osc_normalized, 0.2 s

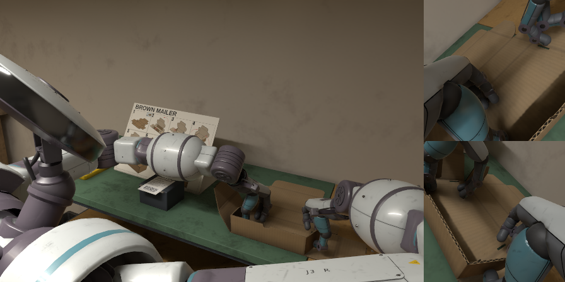R 771 -293 869, 8 9 -99, 74 66 12, 33, tips 23 21 138, 24 95 139, 8 54 93. L 752 -110 863, 0 -1 -100, -99 16 0, 49, tips 21 -23 153, 30 -93 154, 6 -93 154. Base. Camera -108 -527 1470, 77 53 -34, 58 -82 3

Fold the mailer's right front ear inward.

[-0.020, 0.162, 0.013, -0.006, 0.007, 0.309, 0.46, 0.000, 0.000, 0.000, 0.000, 0.000, 0.000, 0.000, 0.000, 0.000, 0.000, 0.000, 0.000, 0.000, 0.000, 0.000, 0.13, 0.000, 0.000, 0.000, -0.006, 0.001, 0.005, 0.000, 0.000, 0.000, 0.000, 0.000, 0.000]
